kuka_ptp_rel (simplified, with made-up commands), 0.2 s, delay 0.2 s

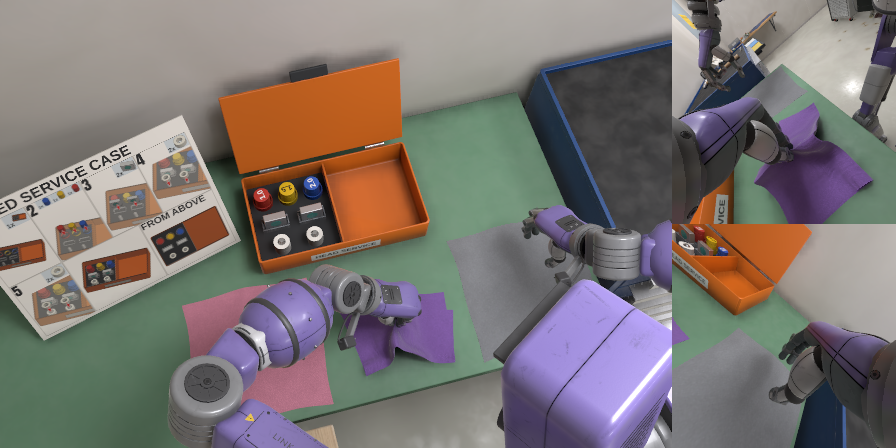R joints 107 80 -110 138 38 -61 73, 393 -250 108, 2 0 -100, 100 2 2, 48, tips 15 15 125, 24 78 125, 6 79 125, -10 40 66. L joints 109 40 -117 108 117 -37 -57, 379 41 57, 0 -2 -100, 22 98 -2, 0, tips 14 -37 126, 20 -49 125, 5 -50 126, -13 -47 122. Torso joints 493. Base. Camera 69 255 1300, 39 -13 -91, -38 -93 -3

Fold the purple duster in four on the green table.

R: GRIP(48.3)
L: PTP_REL {A1 0.30, A2 0.07, A3 0.21, A4 0.09, A5 0.18, A6 -0.32, A7 0.13}
